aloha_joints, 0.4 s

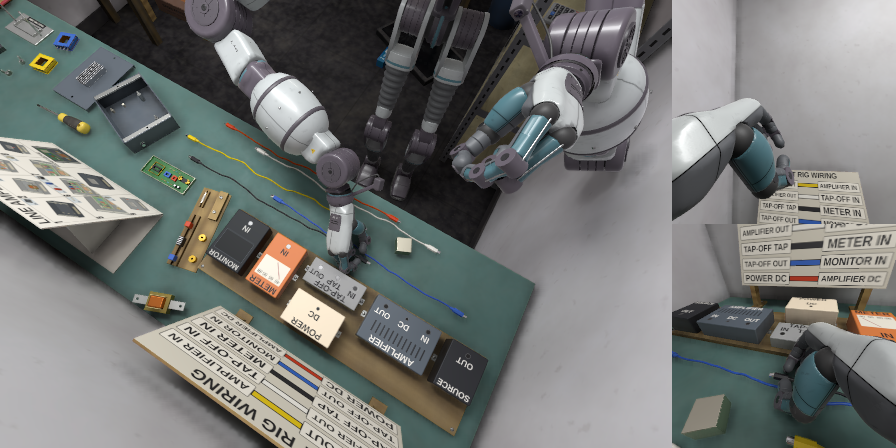R joints 64 40 -82 102 14 -45 107, 692 -2 807, 11 54 -83, 98 -18 1, 5, tips 24 40 133, 26 76 135, 8 54 93. L joints 50 29 -23 134 10 -64 62, 689 71 1310, 68 -51 -52, -69 -21 -69, 5, tips 24 -40 133, 27 -77 135, 8 -54 93. Torso joints 529. Base. Camera 908 -16 1650, -32 -9 -94, -33 94 3
[0.874, 0.504, -0.405, 2.335, 0.176, -1.120, 1.079, 0.04, 0.024, -0.040, 0.133, 0.027, -0.077, 0.135, 0.008, -0.054, 0.093, 1.125, 0.693, -1.433, 1.780, 0.239, -0.777, 1.868, 0.04, 0.024, 0.040, 0.133, 0.026, 0.076, 0.135, 0.008, 0.054, 0.093, 0.529, 0.000, 0.000, 0.000]

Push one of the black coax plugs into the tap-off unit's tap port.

[0.873, 0.504, -0.404, 2.332, 0.176, -1.117, 1.079, 0.04, 0.024, -0.039, 0.134, 0.026, -0.077, 0.135, 0.009, -0.054, 0.093, 1.116, 0.683, -1.430, 1.763, 0.228, -0.771, 1.869, 0.02, 0.023, 0.043, 0.133, 0.026, 0.073, 0.135, 0.008, 0.054, 0.094, 0.529, 0.000, 0.000, 0.000]
